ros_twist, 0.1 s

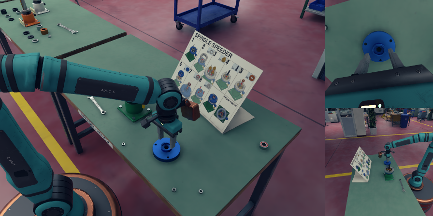R 495 -166 62, 0 0 -100, -13 99 0, 53. Camera 118 -678 789, 43 61 -66, 82 -58 -1

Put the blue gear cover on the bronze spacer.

twist: {linear: {x: 0.000, y: 0.000, z: -0.051}, angular: {x: 0.00, y: 0.00, z: 0.00}}
gripper: {position: 0.053}
